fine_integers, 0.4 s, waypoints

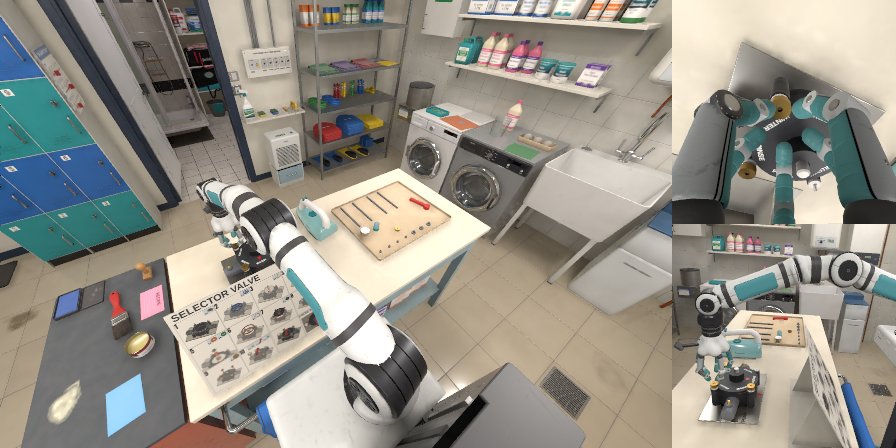R 777 140 135, 1 0 -100, -48 -88 0, 39, tips 0 -27 146, 26 -9 146, 16 22 146, -16 22 147, -26 -9 147. Base. Head -33 44. Camera 13 143 856, 59 -39 -70, -55 -83 0
77702,13995,13548,30443,-7718,218,3862,0,-2729,14637,2576,-870,14625,1634,2186,14610,-1592,2224,14651,-2587,-860,14670,0,0,0,-5842,7765

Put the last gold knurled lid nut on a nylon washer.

73759,7263,17756,31083,-4600,262,3973,0,-2680,14576,2594,-901,14609,1706,2221,14626,-1590,2225,14634,-2592,-870,14665,-10,-19,-1,-5839,7765
